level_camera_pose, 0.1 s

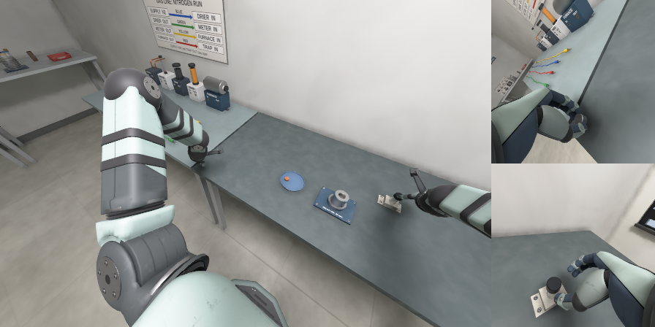R 579 512 294, 2 85 52, 100 1 -5, 42, tips 13 12 104, 20 66 105, 6 66 105, -8 34 55. L -208 580 519, 2 100 4, 52 2 -85, 13, tips 12 -24 104, 21 -50 106, 5 -51 105, -9 -34 52. Camera 609, 0 75 66, 100 0 0
R645628323502585552600501495042t500500500i500500500m500500500r500500500 L448645380502600504552502415013t500500500i500500500m500500500r500500500

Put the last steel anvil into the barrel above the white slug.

L453637378502600504552502414000t501490498i499507498m500504499r500500499
